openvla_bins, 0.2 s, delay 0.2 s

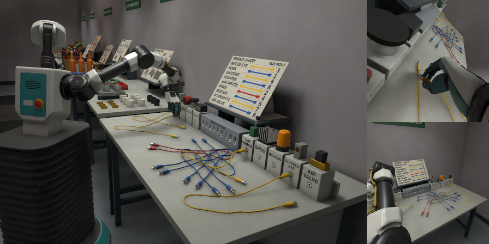R -49 -45 1681, -3 95 30, 45 28 -85, 9, tips 15 35 124, 24 59 125, 6 59 125, -10 43 56, -22 42 51. Base. Camera 522, 3 -96 -29

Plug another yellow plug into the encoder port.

130 127 129 127 129 129 0 128 128 128 128 128 128 128 128 128 128 128 128 128 128 128 128 128 128
